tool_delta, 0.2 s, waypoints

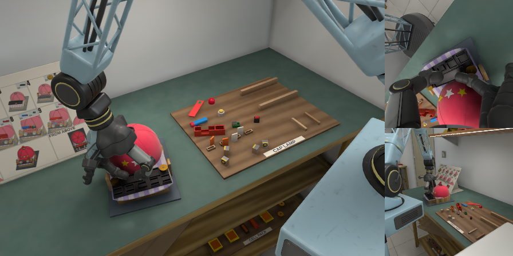R -189 580 508, 22 97 -8, -92 23 31, 23, tips 0 -24 158, 30 124 157, 0 23 162, -30 124 157. Camera 656, -4 64 77, 100 6 0

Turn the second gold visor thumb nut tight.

R499524493501500500499i500499500m500499500r500499501
